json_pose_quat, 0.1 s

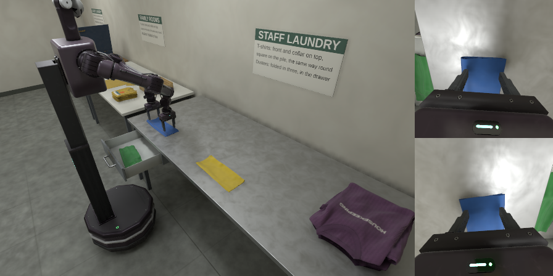R 480 -93 843, -1 0 -100, -100 -4 1, 70. L 472 141 844, -1 0 -100, 100 2 -1, 71. Base. Camera -159 -1478 1693, 49 69 -54, 80 -59 -4
{"right": {"position": [0.480, -0.093, 0.843], "rotation": [0.003, 0.720, -0.694, -0.002], "gripper": 0.070}, "left": {"position": [0.472, 0.141, 0.844], "rotation": [0.002, -0.698, -0.716, 0.002], "gripper": 0.071}, "base": [0.000, 0.000, 0.000]}

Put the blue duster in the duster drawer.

{"right": {"position": [0.480, -0.091, 0.832], "rotation": [0.002, 0.722, -0.692, -0.002]}, "left": {"position": [0.472, 0.142, 0.833], "rotation": [0.002, -0.695, -0.719, 0.001]}}
